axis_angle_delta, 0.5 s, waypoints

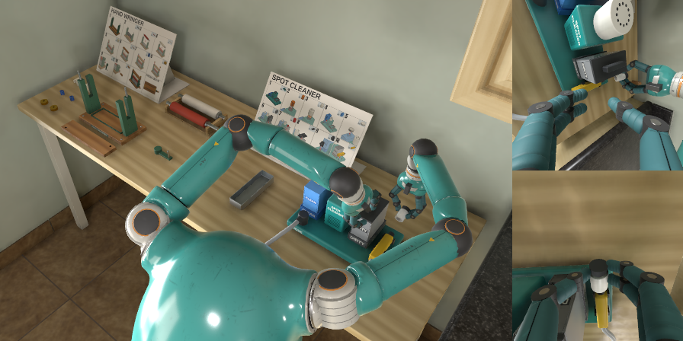R 591 -320 97, -5 1 -100, -25 -97 0, 20, tips 0 -17 145, 12 19 146, -12 20 146. L 413 -228 224, 48 -23 -85, 72 -44 53, 29, tips 0 24 146, 12 -22 146, -12 -23 146. Base. Camera -513 -312 1219, 66 30 -69, 41 -91 0

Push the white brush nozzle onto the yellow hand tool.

right position: 0.0 0.0 -0.1; rotation: -0.04 1.00 0.05 0.1; gripper: 0.5; thumb: 0.0 3.2 -1.7; index: 0.0 -2.8 -1.3; middle: 0.0 -2.8 -1.3
left position: -0.3 -3.2 -9.9; rotation: -0.76 -0.13 0.64 13.9; gripper: 2.9; thumb: 0.0 0.0 0.0; index: 0.0 0.0 0.0; middle: 0.0 0.0 0.0
base: 0.0 0.0 0.0
